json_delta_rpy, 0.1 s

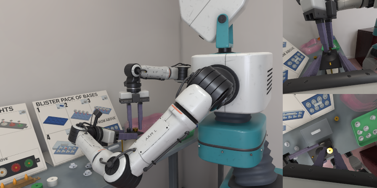R 471 -34 128, 0 0 -100, -67 -74 0, 33. L 479 13 107, -16 -95 -26, -99 17 0, 72. Base. Camera -132 840 439, 54 -83 -15, -84 -54 -4

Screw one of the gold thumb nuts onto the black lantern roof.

{"right": {"rotation": {"roll": 0.0, "pitch": 0.0, "yaw": 11.9}, "grip": 0.25}, "left": {"grip": 0.48}}
